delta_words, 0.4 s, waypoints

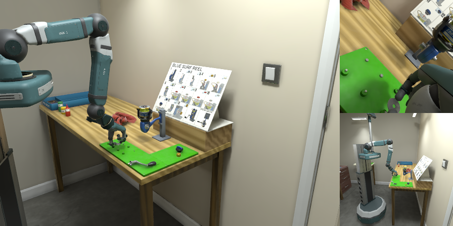R -255 552 1210, 0 100 0, 70 0 71, 10, tips 18 29 107, 18 63 109, 6 45 65. Base. Camera 1391, 0 30 95, 100 0 0

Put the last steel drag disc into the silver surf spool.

R right 25 up 143 away 45 ccw 2 close 10t500503498i501494497m500500500 B500500500
